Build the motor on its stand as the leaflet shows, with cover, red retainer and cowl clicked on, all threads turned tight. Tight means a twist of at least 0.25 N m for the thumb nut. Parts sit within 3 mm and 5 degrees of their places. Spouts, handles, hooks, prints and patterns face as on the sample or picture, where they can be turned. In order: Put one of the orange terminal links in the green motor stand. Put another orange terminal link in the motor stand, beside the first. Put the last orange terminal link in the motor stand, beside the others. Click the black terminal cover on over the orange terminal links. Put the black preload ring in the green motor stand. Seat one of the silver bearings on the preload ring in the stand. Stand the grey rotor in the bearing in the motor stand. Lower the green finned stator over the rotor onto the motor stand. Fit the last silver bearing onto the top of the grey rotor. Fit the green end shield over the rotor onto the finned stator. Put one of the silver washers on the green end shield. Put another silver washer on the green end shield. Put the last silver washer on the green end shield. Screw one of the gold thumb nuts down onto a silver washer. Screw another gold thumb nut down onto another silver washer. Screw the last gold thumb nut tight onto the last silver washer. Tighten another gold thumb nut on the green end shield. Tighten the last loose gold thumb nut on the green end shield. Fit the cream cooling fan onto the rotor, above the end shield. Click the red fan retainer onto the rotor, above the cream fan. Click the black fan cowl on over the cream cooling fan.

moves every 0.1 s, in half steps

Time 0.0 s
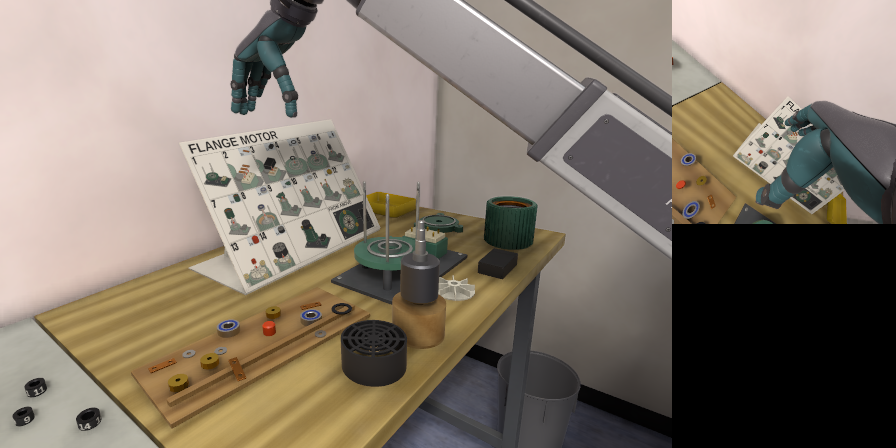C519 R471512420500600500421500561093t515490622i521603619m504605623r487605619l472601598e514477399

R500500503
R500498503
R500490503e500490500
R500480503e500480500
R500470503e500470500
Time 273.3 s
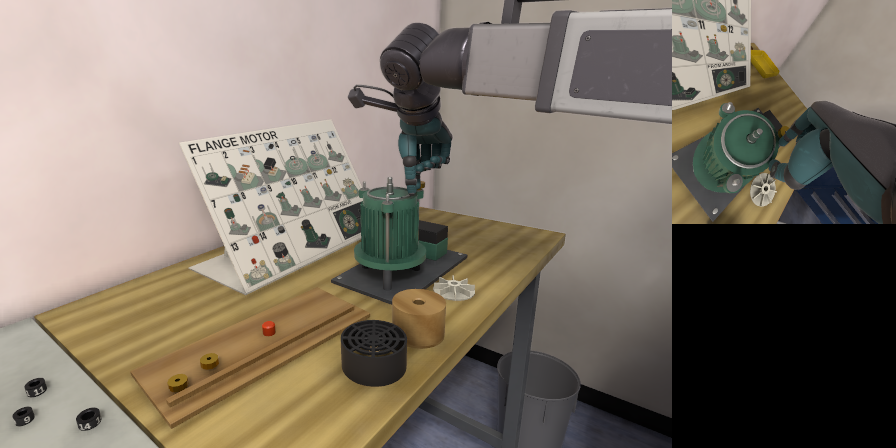C519 R531548433499600497539503592011t515525622i515565623m507536587r492532578l482532570e543499391

R489500512i499511501
R492500511i499511501
R492500514i499512500
R495502516i499513500
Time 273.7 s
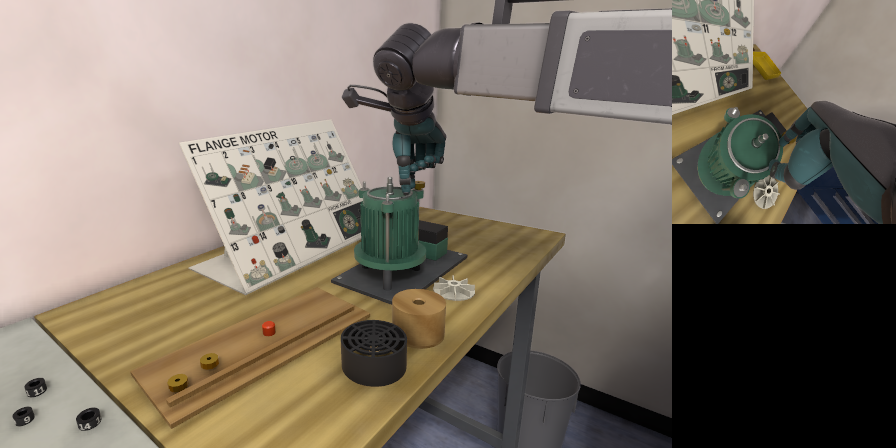C519 R529548434499600497539503592011t515525622i515565623m507536587r492532578l482532570e541499392

R497502518
R500502517i499515500
R504502518i499515500
R508500516
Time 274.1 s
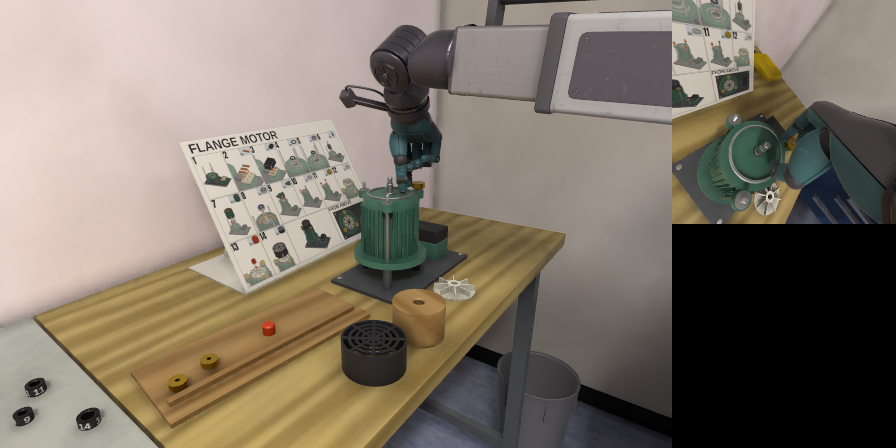C519 R528548437499600497539503592015t515525622i516574623m507536587r492532578l482532570e540499395

R510500513i498510500
R510500510i498505500
R510500507i499495500
R509502504i500490500
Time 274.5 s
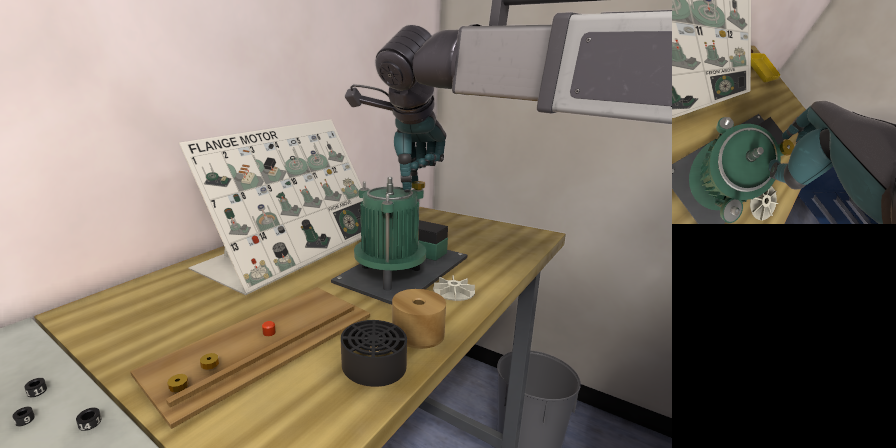C519 R530548439499600497539503592017t515525622i514578623m507536586r492532578l482532570e541499396

R512502501i501491500
R513500500i501493500
R512500497i500493500
R510500497i500492499
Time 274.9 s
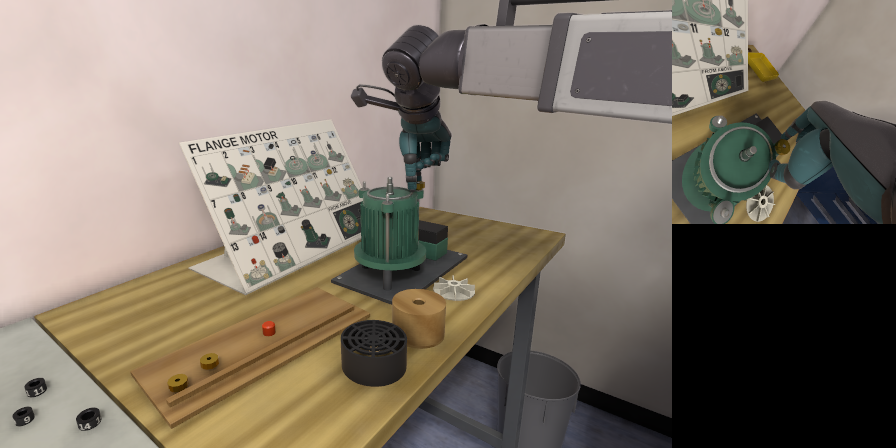C519 R533548439499600498539503592016t515525622i515575623m507536586r492532578l482532570e544499396

Ri500491499
Ri500490499
Ri500490499
Ri500490499
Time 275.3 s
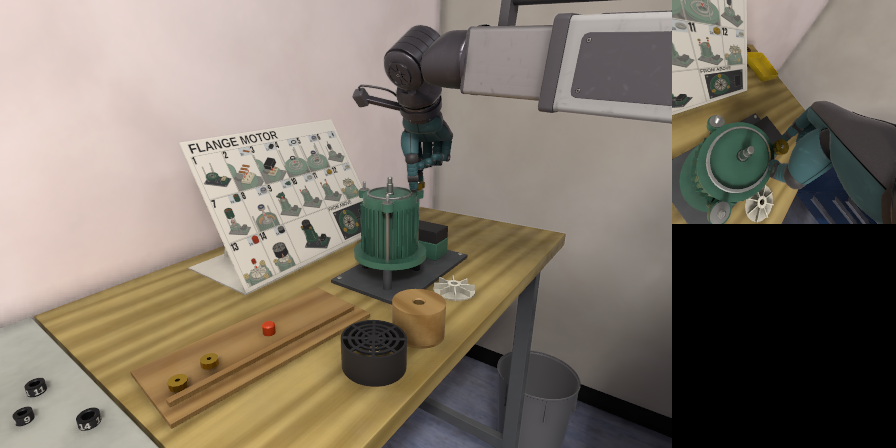C519 R533548439499600498539503592015t515525622i515574623m507536586r492532578l482532570e544499396

Ri501489499
Ri501488499
R502500494
R506500492i501487498
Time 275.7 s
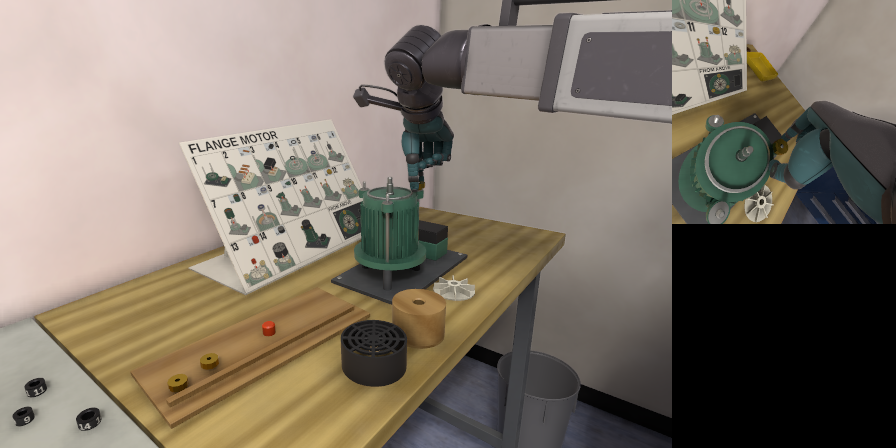C519 R534548439499600498539503592015t515525622i515573623m507536586r492532578l482532570e544499396

R508500489
R507500488i501486498
R505500486i502487498
R502500487i502486498
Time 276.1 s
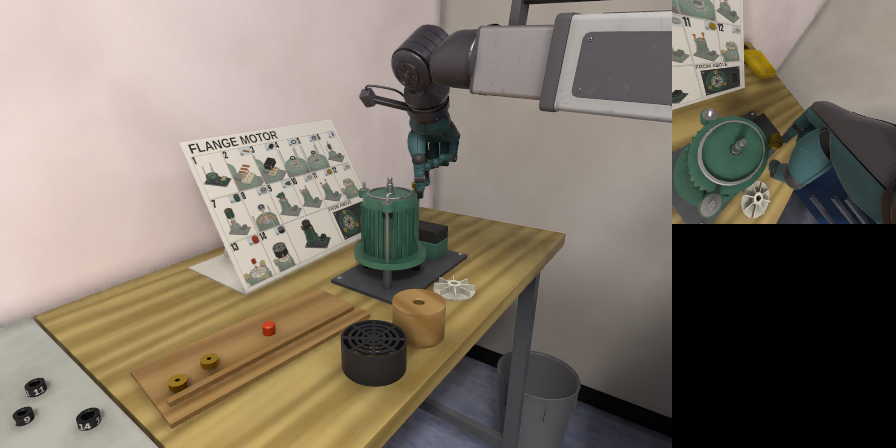C519 R536548437499600498539503592013t515525622i515571623m507536587r492532578l482532570e546499394

R498500486
R495500486
R492500487
R488500489
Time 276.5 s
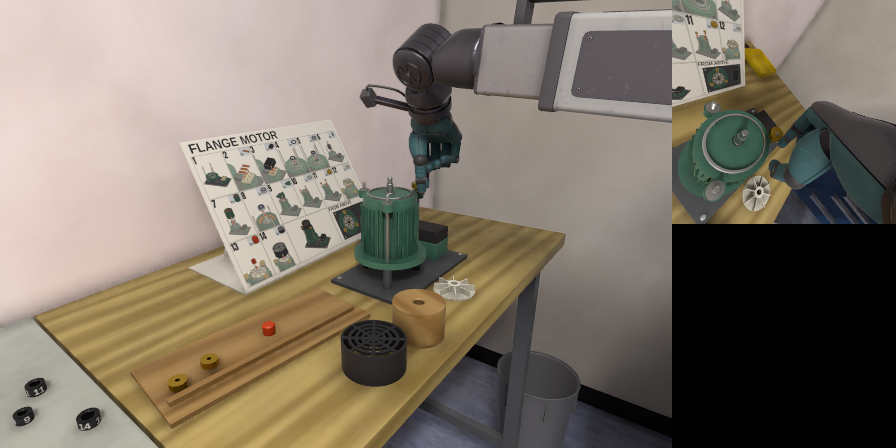C519 R535548434499600498539503592008t515525622i516560621m507536587r492532578l482532570e547499392

R490500493i500499500
R491500496i499507501
R490500497i499510502
R487500498i499509501
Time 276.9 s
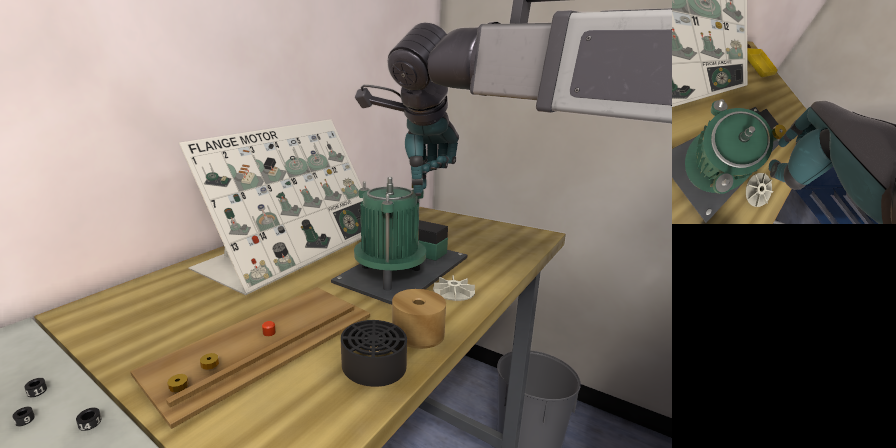C519 R534548433499600497539503592010t515525622i516564622m507536587r492532578l482532570e545499390

R487502500i499508501
Ri499508501
Ri499508500
Ri499509500
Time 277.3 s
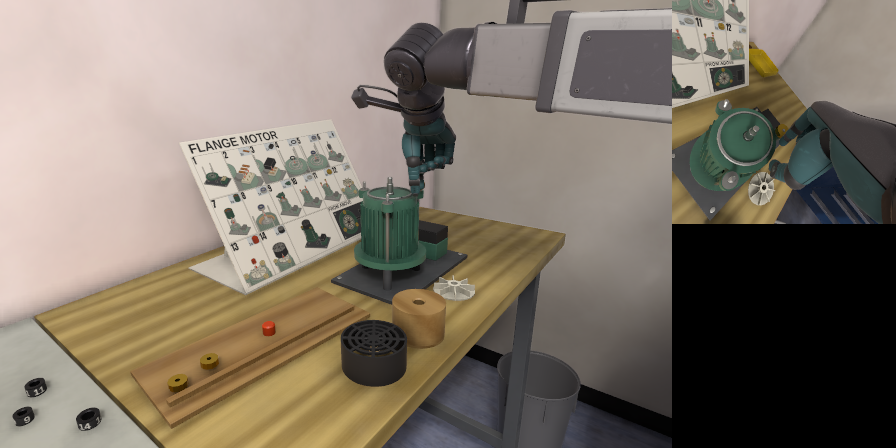C519 R533548432499600497539503592011t515525622i515565623m507536587r492532578l482532570e544499390

Ri499510500
R498498506i499511500
R498492503i499512500
R492484491
R482476471500498500500i499512501
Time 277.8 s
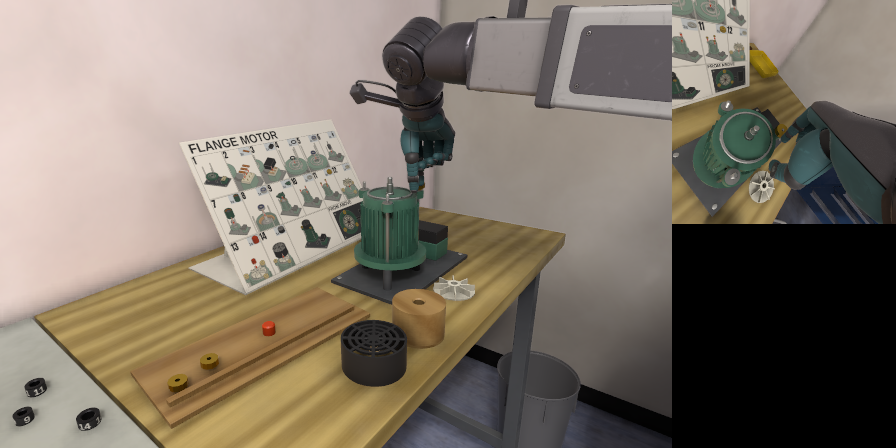C519 R532546431499600497539503592014t515525622i515572622m507536587r492532578l482532570e544498389

R468480446500496500500t500498500i500508500
R458486423501496498500i500498500
R452492414501496498500i500494500
R447498415500494500500i500494500
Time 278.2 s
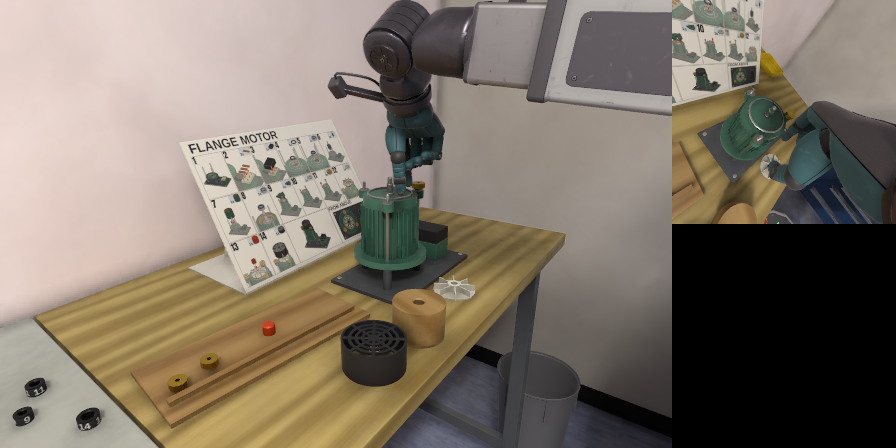C519 R523543414499600499536502593017t515523622i515574623m507536587r492532578l482532570e538496376

R437508425
R427522437498496499500
R417534447498494499500
R412540454499494502500
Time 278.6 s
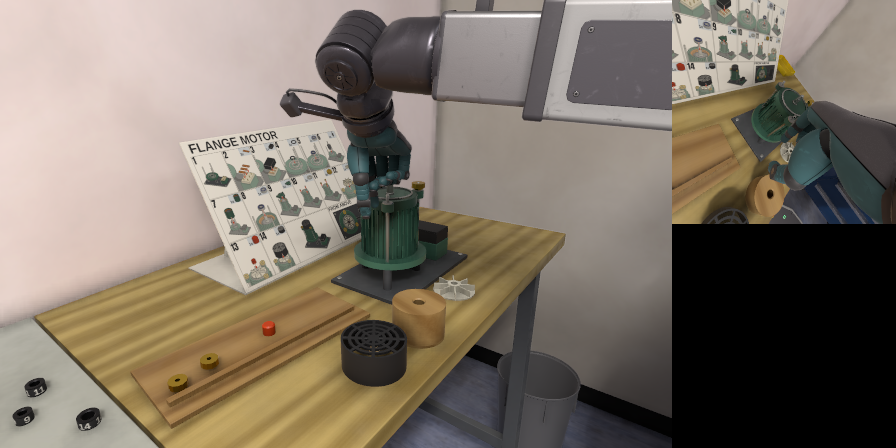C519 R507548401500600499533501595016t515523622i515572623m507536587r492532578l482532570e526499364

R411540455499496502500
R413540456500496500500
R413540456500494500500
R413542456499494502500
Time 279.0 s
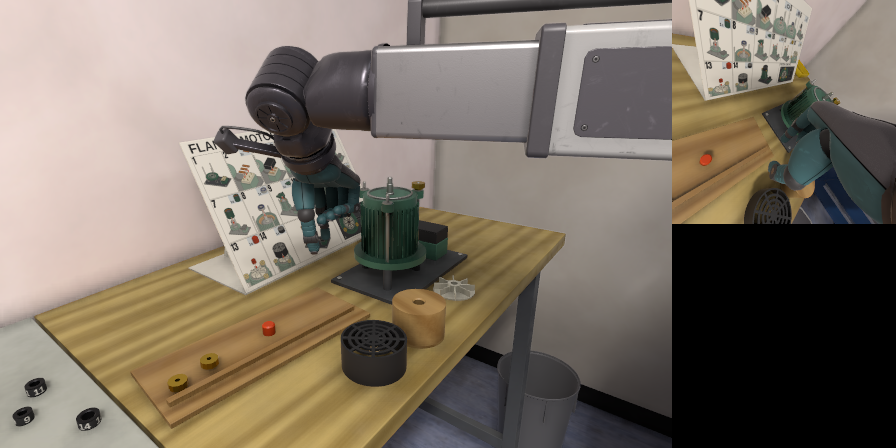C519 R488557391500600499530501596016t515523622i515572623m507536587r492532578l482532570e509506357

R413540456499494502500
R413540456
R413540456500496500500
R413540456500494500500
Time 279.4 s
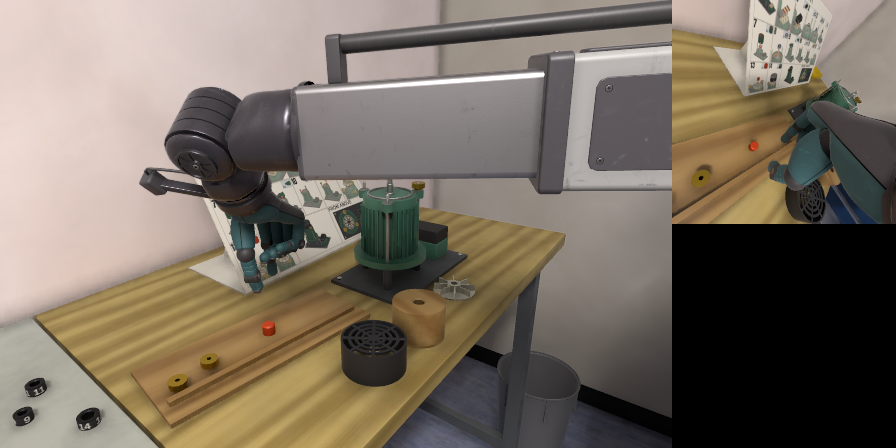C519 R469565381501600500526500596016t515523622i515572623m507536587r492532578l482532570e492513349

R417540457499494502500
R422538461499496502500
R436532469499496502500
R456520479
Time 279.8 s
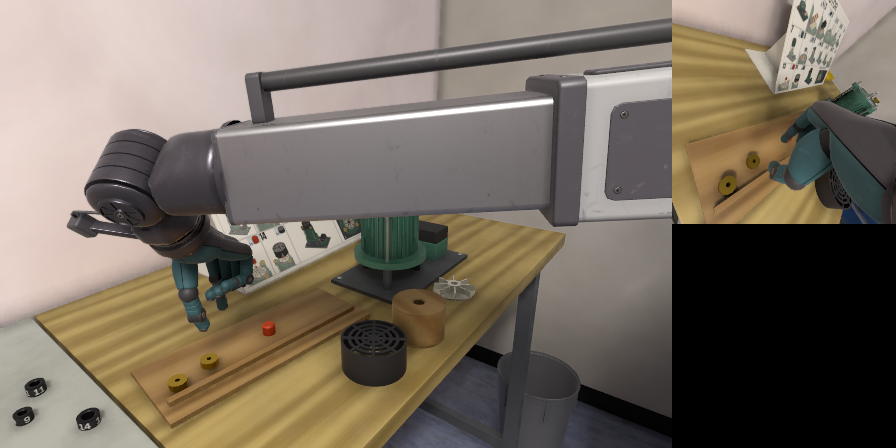C519 R454573373500600499523500597016t515523622i515572623m507536587r492532578l482532570e477520342

R477510490
R492504497
hold
hold
hold
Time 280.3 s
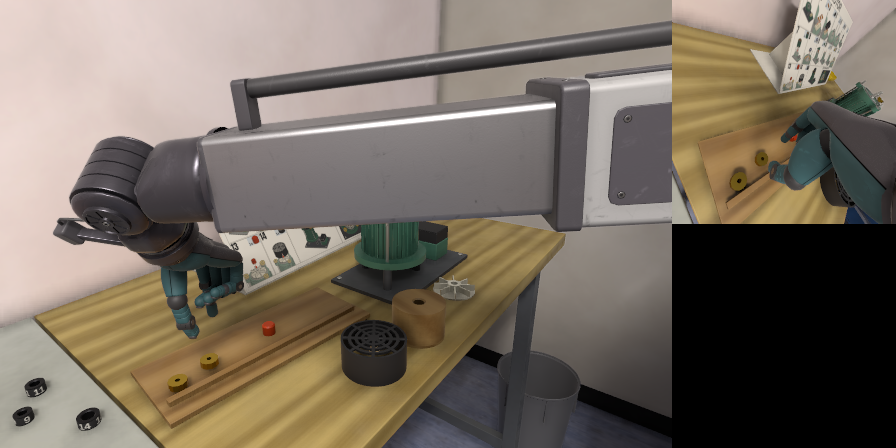C519 R452574372500600499523501597016t515523622i515572623m507536587r492532578l482532570e474521341

R499518502502500501500
R500538500503500500500
R500560500
R500568503
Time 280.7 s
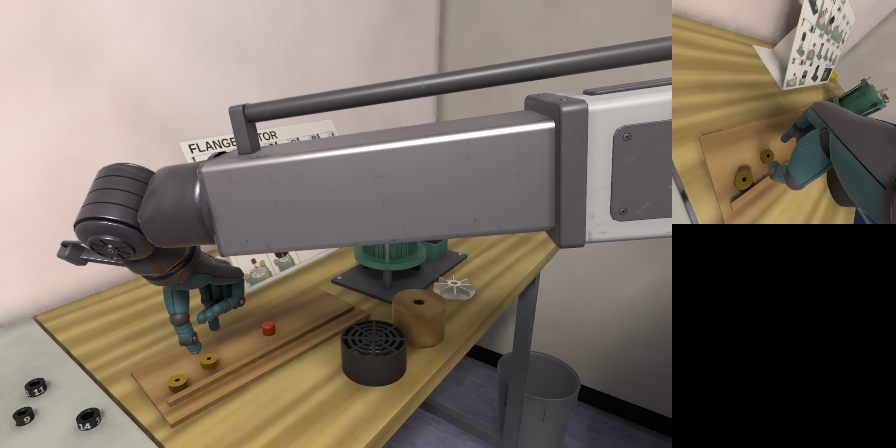C519 R452581372500600500523499597016t515523622i515572623m507536587r492532578l482532570e474528340

R500554503
R502530501
R502512501
hold
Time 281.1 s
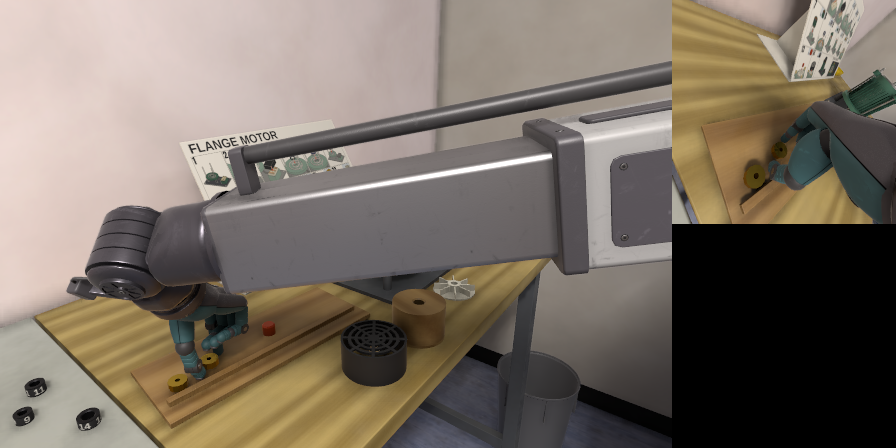C519 R452589372500600501523499597016t515523622i515572623m507536587r492532578l482532570e474535340

hold
Rt500503500i500497500
Rt500504500i500496500
Rt500504500i500496500
Rt500504500i500495500
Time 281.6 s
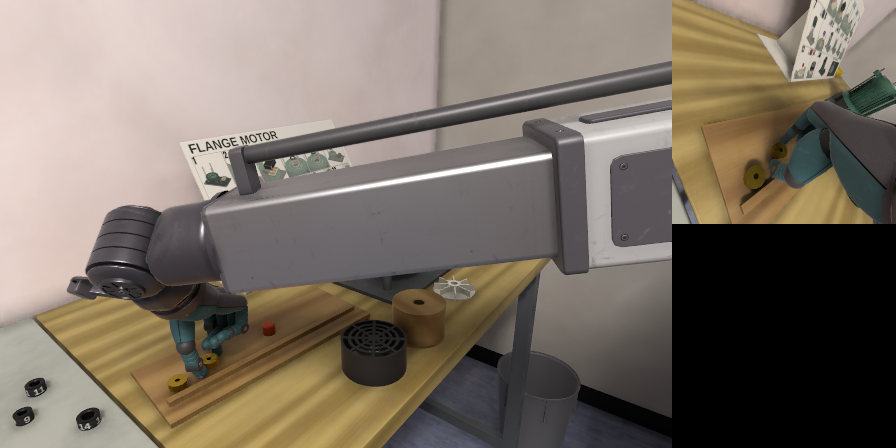C519 R452589372500600500523500597012t515526622i515569623m507536587r492532578l482532570e474535340

Rt500504500i501495499
Rt500504500i501495499
Rt500499500i500502500
Rt500504499i500498500m500500499r500499499
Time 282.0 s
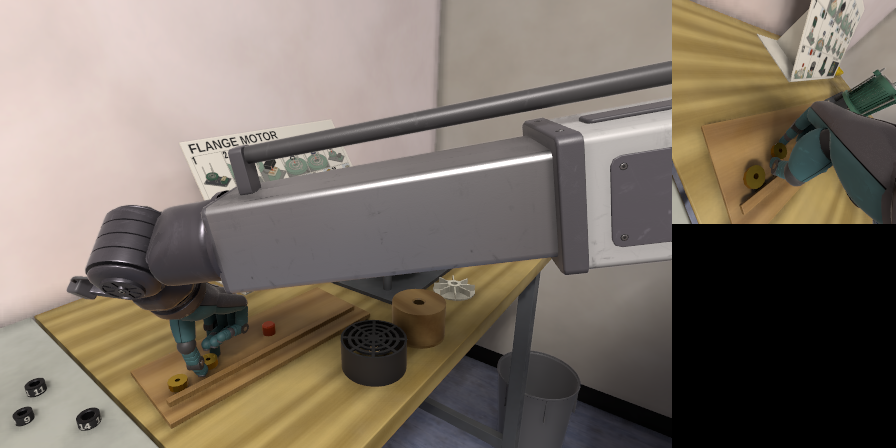C519 R452589372500600500523500597007t515529622i516565622m507536587r492532578l482532570e474535340

Rt501509497i501492499m500498496r500499496l501500497
Rt501512496i501488498l502499496
Rt501510497m500498496r500499496
Rt501513496i502488497m500498496r500499496l502500496
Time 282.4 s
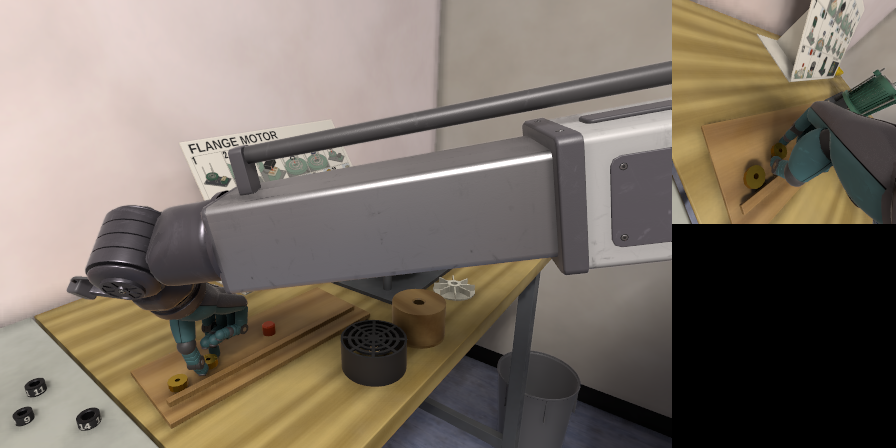C519 R452589372500600500523500597004t515530622i516564622m507534583r492531575l483531566e474535340

Rm500498496r500499496l501499496
Rm500499496r500499496l501499496
Rm500499496r500499496l501499496
R500496503m500499496r500499496
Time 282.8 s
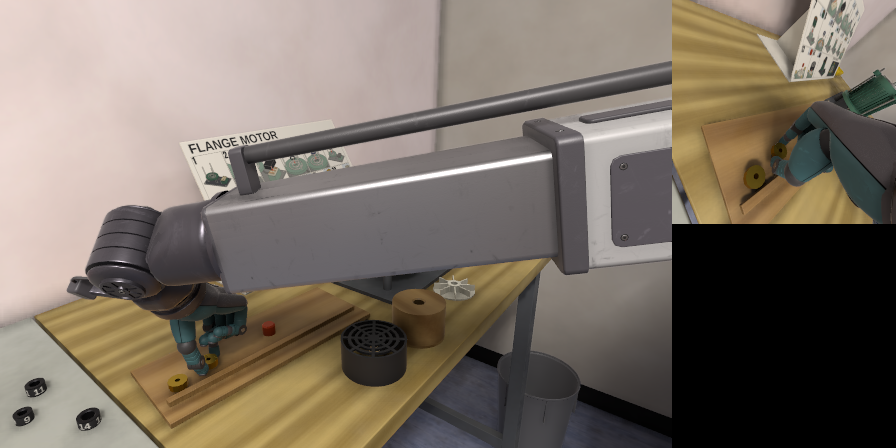C519 R452589372500600500523500597003t515530622i516564622m507533578r492529570l484530561e474535340

R504488505m500499496r500499496l500500498
R511474516t502513496m500499496r500499496l500501498
R524458531
R540446550m500500497r500500497l500501498
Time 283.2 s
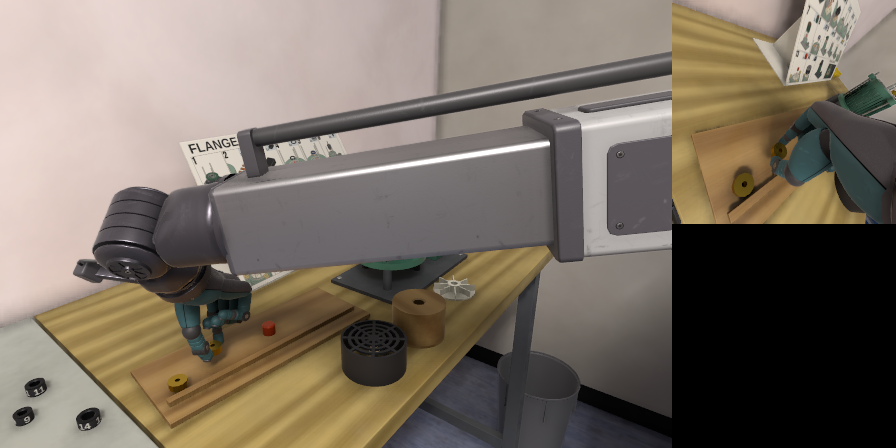C519 R454585374500600500523500597002t515530622i516564622m507532573r492528567l483530558e477530343

R552440567
R557436573
R558436576m500501498r499501498l501500500
R558436576
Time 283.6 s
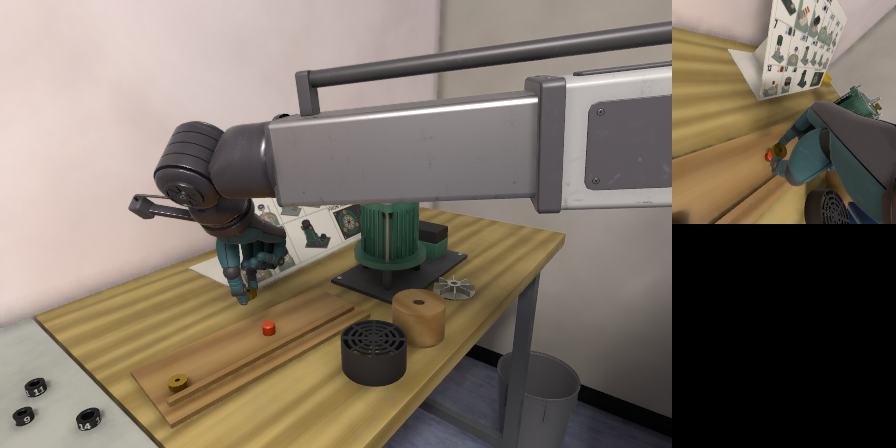C519 R466570389500600500523500597003t515531622i516564622m507532571r492528564l483531556e488519355

R558436576
R559438577500502500500
R561440579
R563446580
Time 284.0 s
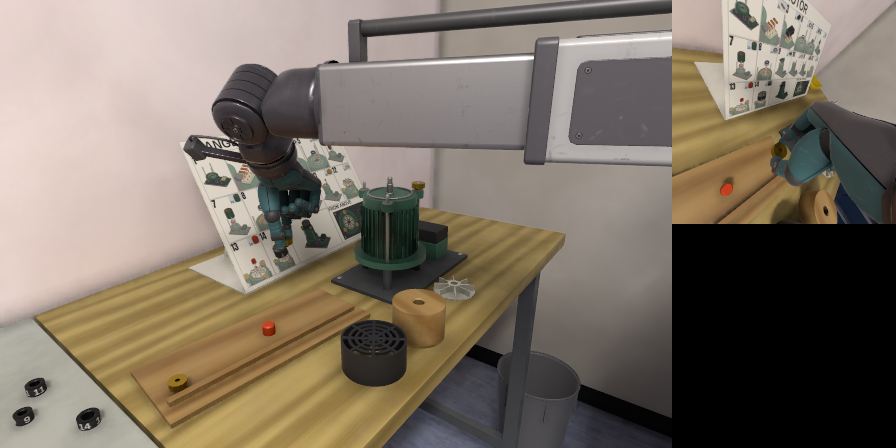C519 R478557405500600500524500597003t515531622i516564622m507533570r492529564l483531556e499507368

R564456581
R566464585
R566470588
R568470589
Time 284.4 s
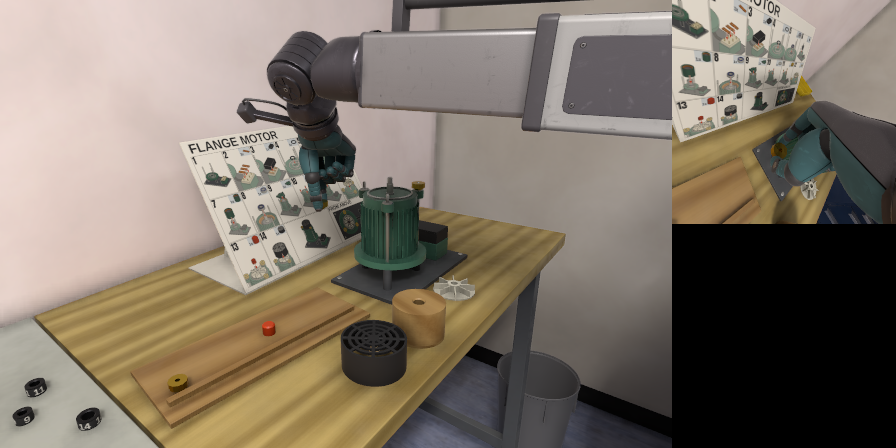C519 R492549423500600500524500597003t515531622i516564622m507533570r492529564l483531556e511500383

R568472589
R566474585
R561478579
R549486562
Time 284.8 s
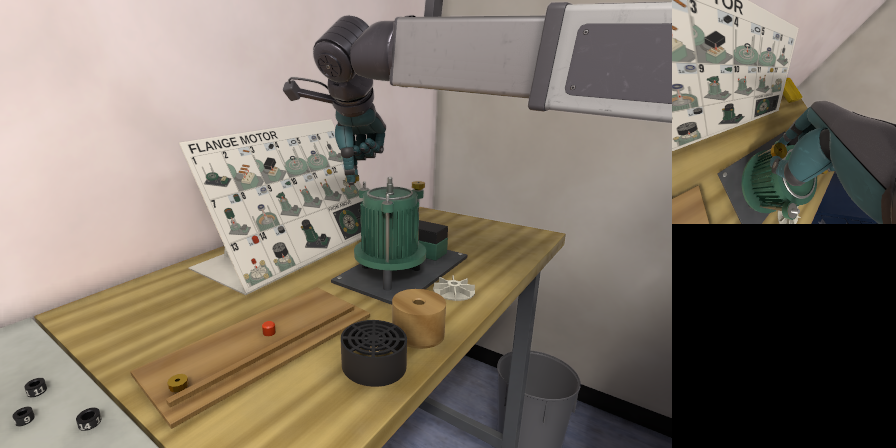C519 R506543441500600500524500597003t515531622i516564622m507533570r492529564l483531556e523496398

R530496540
R514500521
hold
hold
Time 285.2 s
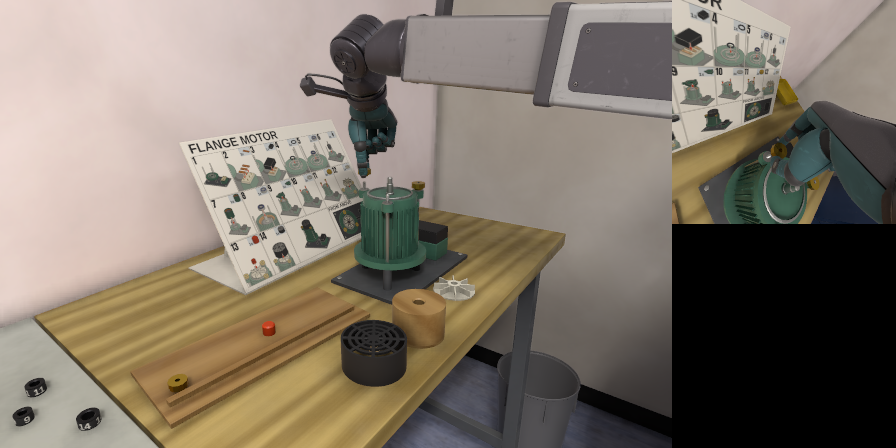C519 R510543446500600500524500597003t515531622i516564622m507533570r492529564l483531556e526495402

hold
hold
hold
R500504500
R498506499
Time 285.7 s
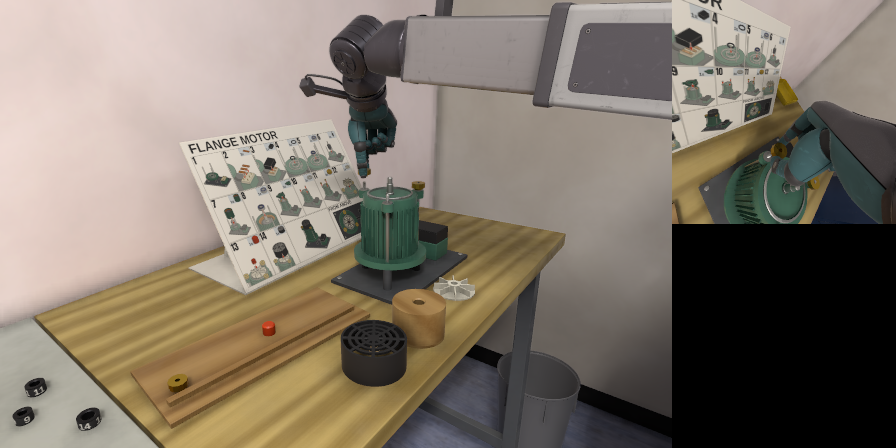C519 R510543446500600500524500597003t515531622i516564622m507533570r492529564l483531556e526495402

R497508500
R499508502
R499510502
R500510500
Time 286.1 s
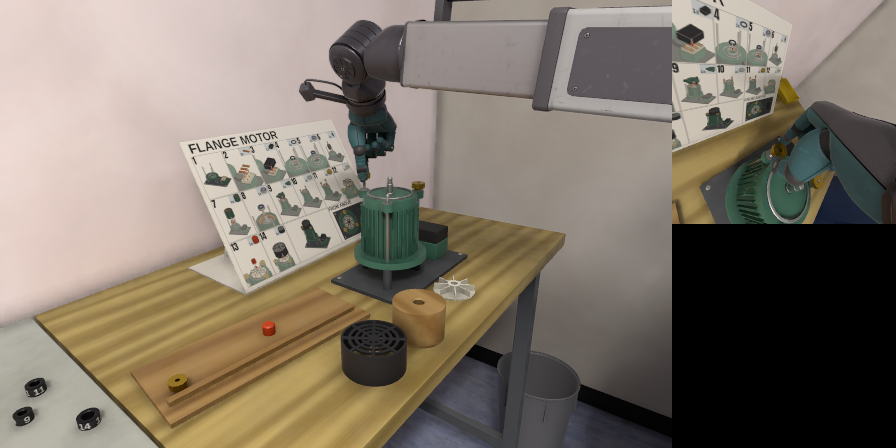C519 R510545446500600500524500597003t515531622i516564622m507533570r492529564l483531556e526497402

R500510500
R500510503
R500510503
R499510502
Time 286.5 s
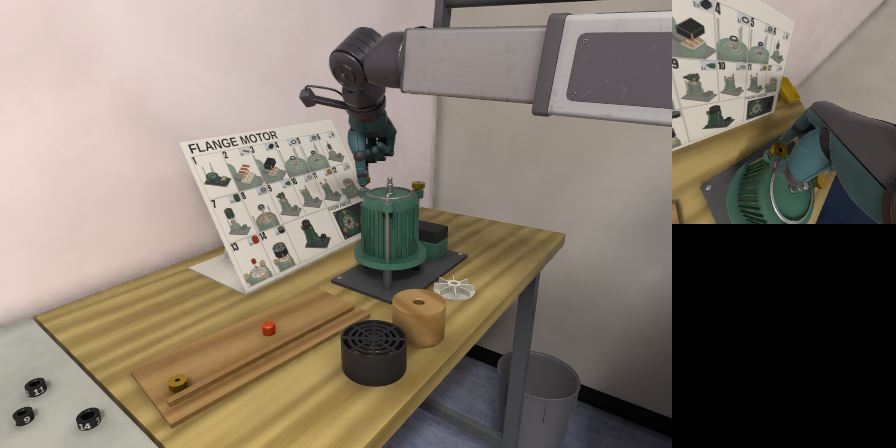C519 R510547446500600500524500597003t515531622i516564622m507533570r492529564l483531556e526499402

R500510500
R500508500
R499506502498500499500
R499500502500500500500
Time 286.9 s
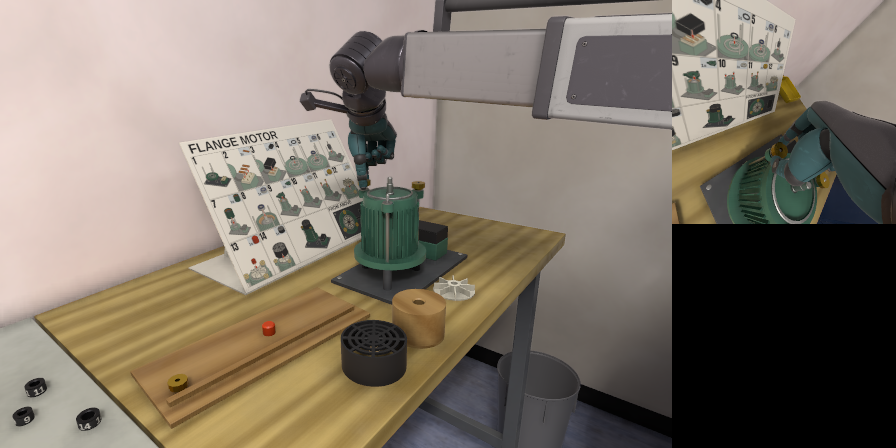C519 R510548446500600500524500597003t515531622i516564622m507533570r492529564l483531556e526500402

R499500502500500500500
hold
hold
hold
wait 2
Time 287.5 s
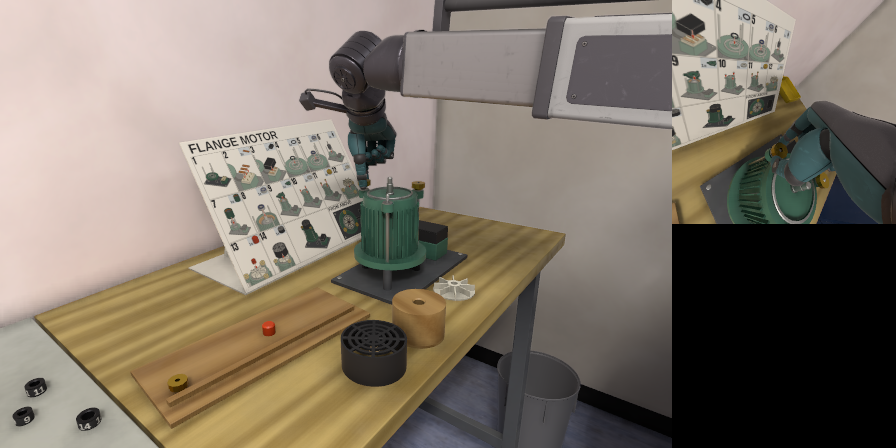C519 R510548446500600500524500597003t515531622i516564622m507533570r492529564l483531556e526500402

R499502502500508500500
R499504502498544499500
R499504502498584499500t503512497
R499502502501604498500
